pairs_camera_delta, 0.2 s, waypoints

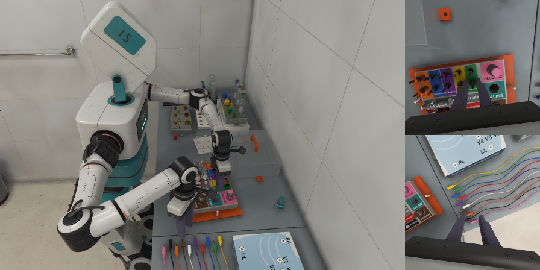R -57 309 992, -2 82 58, -45 51 -73, 39. L 76 223 1325, -1 82 58, 20 57 -80, 24. Base. Camera 994, 2 -82 -58

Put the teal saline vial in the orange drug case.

R: position x=+0 y=-1 z=+1 rotation rx=+0.4 ry=+0.0 rz=+0.0 | L: position x=+0 y=+0 z=+0 rotation rx=+0.5 ry=-0.3 rz=-0.1 | base forward=+0 left=+0 turn_left=+0.0
